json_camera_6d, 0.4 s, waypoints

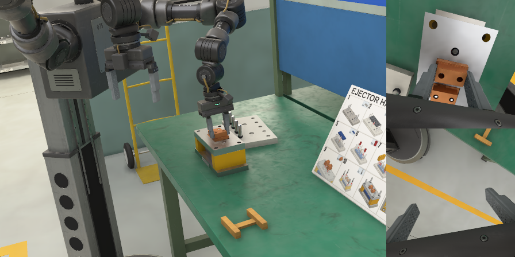R -141 -80 1227, 12 93 36, 87 8 -49, 110. L 90 14 1710, 16 94 31, -94 24 -25, 45. Base. Camera 1568, -11 -93 -36
{"right": {"position": [-0.141, -0.080, 1.227], "rotation": [0.481, -0.370, 0.795, 0.869, 0.079, -0.488], "gripper": 0.110}, "left": {"position": [0.090, 0.014, 1.710], "rotation": [0.306, 0.253, -0.918, -0.938, 0.244, -0.245], "gripper": 0.045}, "base": [0.000, 0.000, 0.000]}

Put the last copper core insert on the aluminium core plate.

{"right": {"position": [-0.141, -0.081, 1.226], "rotation": [0.481, -0.369, 0.795, 0.869, 0.079, -0.488], "gripper": 0.110}, "left": {"position": [0.090, 0.013, 1.713], "rotation": [0.310, 0.264, -0.913, -0.942, 0.213, -0.258], "gripper": 0.036}, "base": [0.000, 0.000, 0.000]}
